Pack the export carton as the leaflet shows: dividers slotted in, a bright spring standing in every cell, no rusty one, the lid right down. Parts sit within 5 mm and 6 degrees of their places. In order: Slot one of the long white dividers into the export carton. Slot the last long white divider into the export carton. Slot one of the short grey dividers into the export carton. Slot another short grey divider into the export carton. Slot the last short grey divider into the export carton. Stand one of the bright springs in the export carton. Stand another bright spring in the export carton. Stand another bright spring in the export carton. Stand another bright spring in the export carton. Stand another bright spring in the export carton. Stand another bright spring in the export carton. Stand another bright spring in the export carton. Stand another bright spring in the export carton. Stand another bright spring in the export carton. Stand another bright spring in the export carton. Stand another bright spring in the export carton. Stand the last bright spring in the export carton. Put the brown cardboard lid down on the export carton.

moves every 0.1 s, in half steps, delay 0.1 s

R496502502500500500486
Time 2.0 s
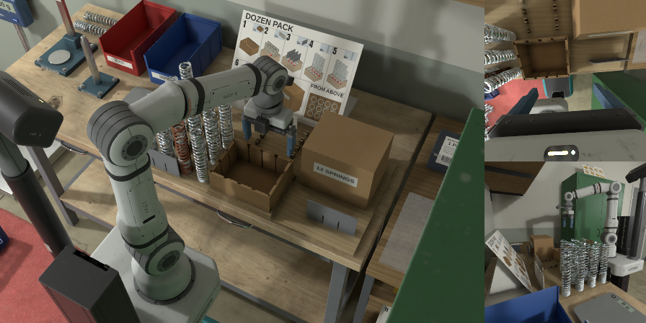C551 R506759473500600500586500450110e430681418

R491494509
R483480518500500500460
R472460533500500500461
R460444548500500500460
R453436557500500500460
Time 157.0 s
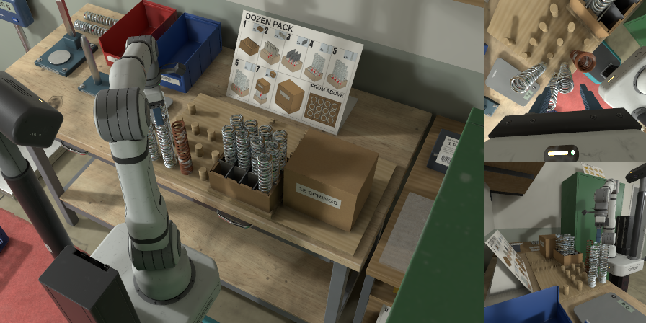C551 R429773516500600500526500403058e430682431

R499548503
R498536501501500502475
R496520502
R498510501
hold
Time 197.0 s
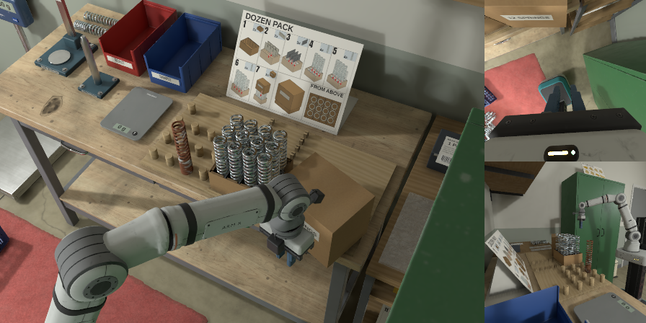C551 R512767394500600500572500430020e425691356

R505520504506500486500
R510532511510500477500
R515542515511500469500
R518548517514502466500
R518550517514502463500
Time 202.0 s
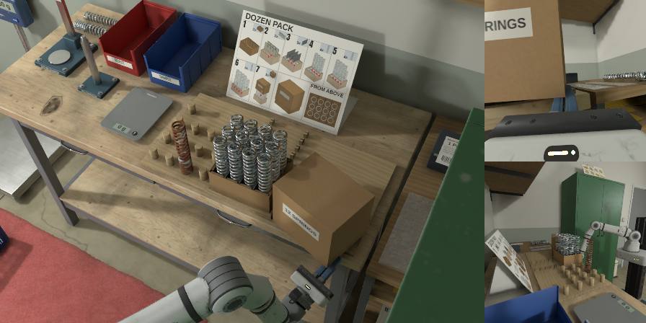C551 R551824427571466562566500425003e474757378

R498500501
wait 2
R496482502
R496458502
R496430500
R497410499
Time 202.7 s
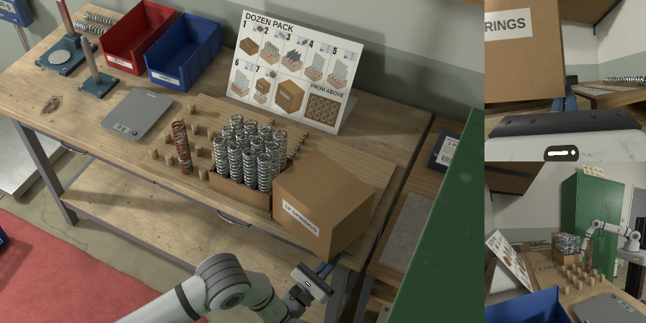C551 R551818427571466562566499425002e473753378

R498398501
R496392502
R496392502
R497392499
R497392499
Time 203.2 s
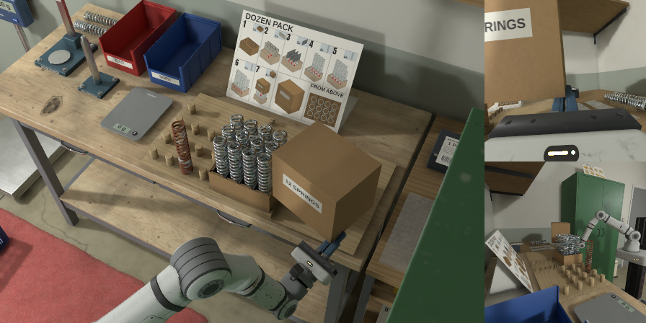C551 R551790427571466562566500425002e465731374

R495392503502498499500
R481402519502496499500
R465420537502494499500
R446454560502490499500
R430484578500484500500
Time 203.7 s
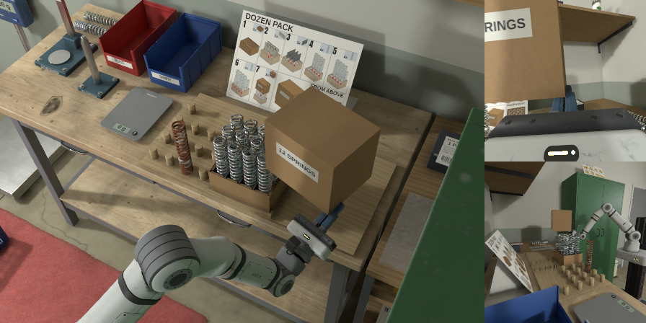C551 R546765432569465564568500427002e451713370

R423502586500480500500
R423502586502480499500
R423502586502480499500
R423504586500480500500
R425504580500482500500
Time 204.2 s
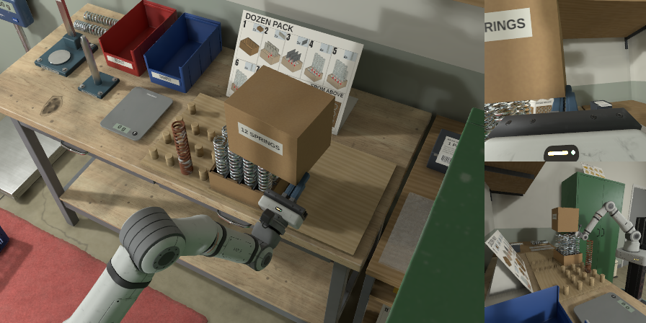C551 R527764455556465575580500440002e444711378

R431502575500484500500
R447502558500486500500
R463502538500490500500
R480502517
hold
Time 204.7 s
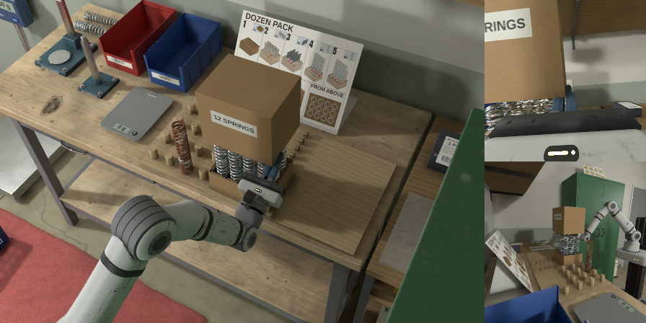C551 R513765471547466581587500450002e439712386

hold
hold
R499512503501500502500
R500524504502500504500
R500530504
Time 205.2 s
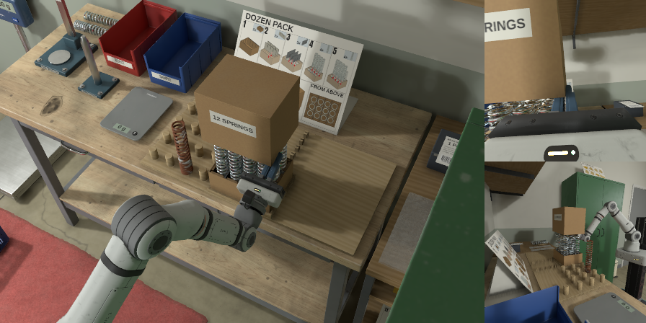C551 R513766471547466581587500450002e439712386

R499528503
R498528501
R498530501
R498532501
R496532502
